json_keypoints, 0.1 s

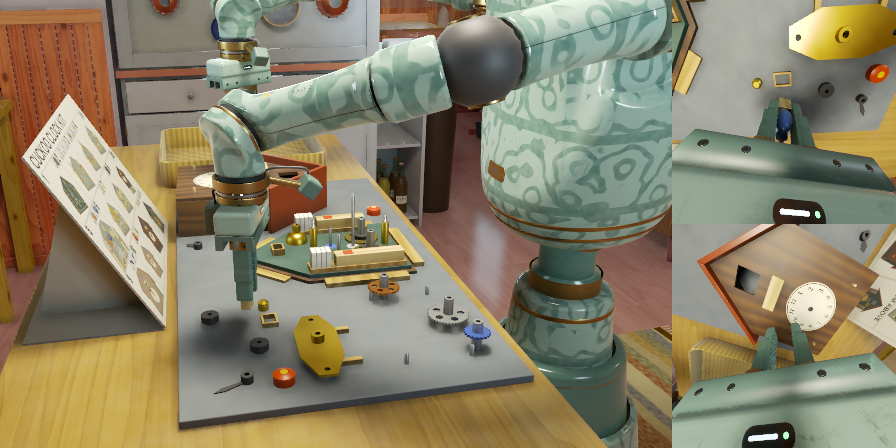R 540 -249 175, 0 0 -100, 83 56 0, 21. L 580 200 68, 0 0 -100, 29 96 0, 18. Base. Camera 641 1027 475, -20 -91 -36, -98 21 -1
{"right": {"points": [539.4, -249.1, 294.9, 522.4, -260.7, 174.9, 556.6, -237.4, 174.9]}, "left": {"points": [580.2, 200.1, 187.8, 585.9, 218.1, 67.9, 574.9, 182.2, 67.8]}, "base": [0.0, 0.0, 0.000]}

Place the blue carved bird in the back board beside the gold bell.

{"right": {"points": [539.2, -249.2, 294.8, 522.3, -260.8, 174.7, 556.5, -237.4, 174.8]}, "left": {"points": [569.2, 167.3, 219.0, 571.8, 176.9, 99.0, 566.9, 157.5, 99.0]}, "base": [-0.1, 0.1, 0.000]}
